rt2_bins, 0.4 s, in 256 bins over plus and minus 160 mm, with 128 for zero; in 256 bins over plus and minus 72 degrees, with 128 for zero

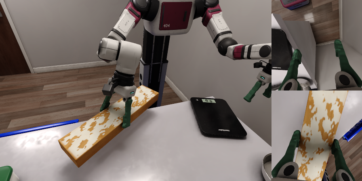R 541 -426 102, 19 -30 -94, -84 -54 0, 93. L 563 211 70, 0 0 -100, 0 100 0, 100. Camera 903 -471 467, -77 25 -59, 29 96 2

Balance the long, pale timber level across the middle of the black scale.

0 142 179 135 128 128 158 41 128 128 128 128 128 128 0
